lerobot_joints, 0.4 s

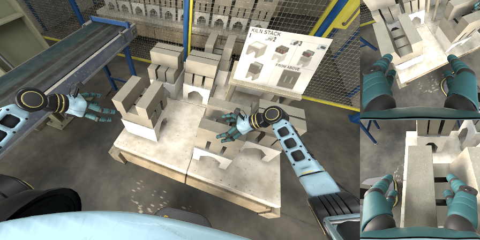R joints 29 26 -30 75 74 -71 21, 534 -113 379, 11 67 -74, 99 -16 1, 104, tips 18 -60 131, 19 60 131, -19 60 131, -19 -59 131. L joints -37 59 35 113 91 -56 52, 448 400 510, 59 -40 -70, -57 -82 0, 107, tips 18 61 131, 19 -62 131, -19 -61 131, -19 61 131. Torso joints 804. Base. Head 12 54. Camera 124 16 973, 57 12 -81, 20 -98 0
{"right_j1.pos": 28.9, "right_j2.pos": 26.0, "right_j3.pos": -30.2, "right_j4.pos": 74.7, "right_j5.pos": 74.1, "right_j6.pos": -71.5, "right_j7.pos": 21.5, "right_grip.pos": 93, "right_thumb_x.pos": 18.5, "right_thumb_y.pos": -60.3, "right_thumb_z.pos": 131.4, "right_index_x.pos": 18.6, "right_index_y.pos": 59.8, "right_index_z.pos": 131.3, "right_middle_x.pos": -18.6, "right_middle_y.pos": 59.5, "right_middle_z.pos": 131.1, "right_ring_x.pos": -18.6, "right_ring_y.pos": -59.2, "right_ring_z.pos": 131.4, "left_j1.pos": -36.8, "left_j2.pos": 58.6, "left_j3.pos": 35.4, "left_j4.pos": 112.9, "left_j5.pos": 91.3, "left_j6.pos": -56.5, "left_j7.pos": 51.5, "left_grip.pos": 95, "left_thumb_x.pos": 18.4, "left_thumb_y.pos": 61.2, "left_thumb_z.pos": 131.1, "left_index_x.pos": 18.6, "left_index_y.pos": -61.5, "left_index_z.pos": 131.2, "left_middle_x.pos": -18.6, "left_middle_y.pos": -61.3, "left_middle_z.pos": 131.0, "left_ring_x.pos": -18.6, "left_ring_y.pos": 61.2, "left_ring_z.pos": 130.9, "t1.pos": 803.5, "forward.pos": 0.0, "left.pos": 0.0, "turn_left.pos": 0.0, "pan.pos": 11.5, "tilt.pos": 54.5}

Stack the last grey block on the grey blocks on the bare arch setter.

{"right_j1.pos": 20.1, "right_j2.pos": 38.9, "right_j3.pos": -20.2, "right_j4.pos": 101.4, "right_j5.pos": 79.5, "right_j6.pos": -76.7, "right_j7.pos": 37.9, "right_grip.pos": 97, "right_thumb_x.pos": 18.5, "right_thumb_y.pos": -61.7, "right_thumb_z.pos": 131.2, "right_index_x.pos": 18.6, "right_index_y.pos": 63.1, "right_index_z.pos": 130.7, "right_middle_x.pos": -18.6, "right_middle_y.pos": 62.1, "right_middle_z.pos": 131.6, "right_ring_x.pos": -18.6, "right_ring_y.pos": -62.2, "right_ring_z.pos": 131.0, "left_j1.pos": -36.9, "left_j2.pos": 58.5, "left_j3.pos": 35.6, "left_j4.pos": 113.0, "left_j5.pos": 91.2, "left_j6.pos": -56.6, "left_j7.pos": 51.6, "left_grip.pos": 95, "left_thumb_x.pos": 18.2, "left_thumb_y.pos": 60.8, "left_thumb_z.pos": 130.6, "left_index_x.pos": 18.6, "left_index_y.pos": -61.9, "left_index_z.pos": 131.4, "left_middle_x.pos": -18.6, "left_middle_y.pos": -62.0, "left_middle_z.pos": 131.3, "left_ring_x.pos": -18.6, "left_ring_y.pos": 60.6, "left_ring_z.pos": 131.2, "t1.pos": 803.4, "forward.pos": 0.0, "left.pos": 0.0, "turn_left.pos": 0.0, "pan.pos": 11.5, "tilt.pos": 54.5}
